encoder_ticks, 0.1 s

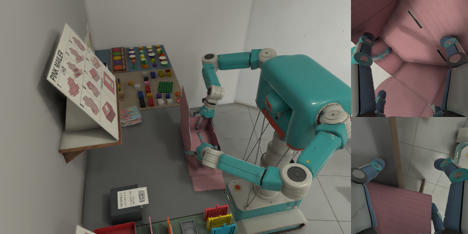R joints 71 44 -70 114 60 -86 -48, 449 -130 792, 29 2 -96, -64 75 -18, 100, tips 0 -57 123, 56 0 123, 0 57 123, -35 0 128. L joints 69 50 -67 82 127 -54 -64, 520 93 847, -5 -79 -61, -2 62 -79, 126, tips 0 67 124, 73 0 123, 0 -73 123, -73 0 123. Torso joints 344. Base. Camera 809 864 1721, -16 -75 -64, -98 21 0
2853,2549,1253,3349,2733,1064,1503,100,0,-57,123,56,0,123,0,57,123,-35,0,128,2835,2616,1288,2983,3498,1431,1325,126,0,67,124,73,0,123,0,-73,123,-73,0,123,344,0,0,2048

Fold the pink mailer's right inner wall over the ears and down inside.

2854,2540,1242,3338,2730,1054,1506,99,0,-56,123,56,0,123,0,56,123,-34,0,129,2820,2612,1286,2971,3499,1426,1309,126,0,99,105,72,0,123,0,-73,123,-70,0,124,342,0,0,2048
